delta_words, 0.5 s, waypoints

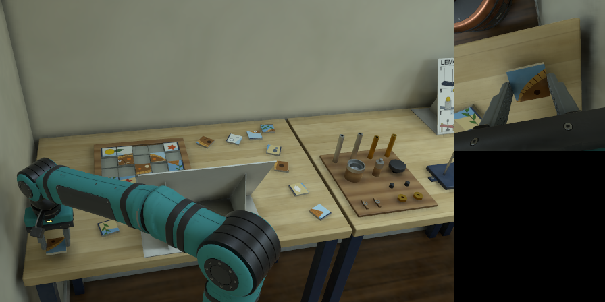R -388 965 813, 0 100 0, -97 0 -26, 50. Base. Camera 1010, 4 61 79, 100 -7 0

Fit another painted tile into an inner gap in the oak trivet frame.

R right 94 up 17 away 189 cw 1 close 10
